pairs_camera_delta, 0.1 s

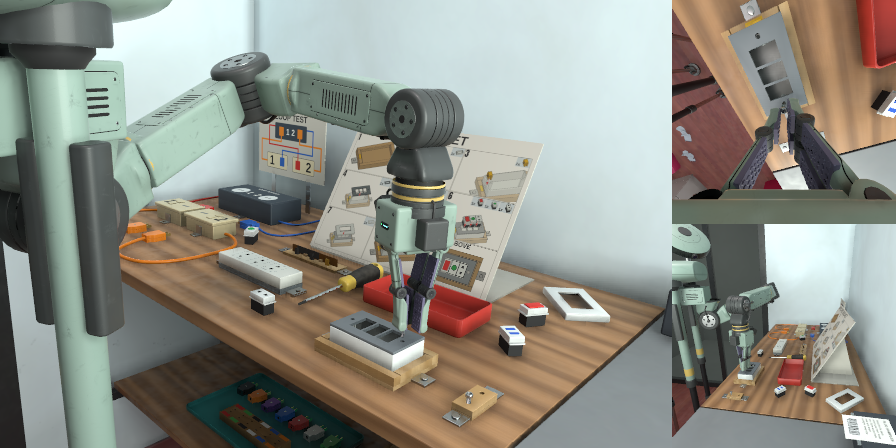R 90 115 734, -5 96 27, 91 -7 41, 8. Base. Camera 384, 4 -96 -27

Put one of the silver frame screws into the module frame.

position x=+1 y=+3 z=+2 grip=-1 | base forward=+0 left=+0 turn_left=+0.0
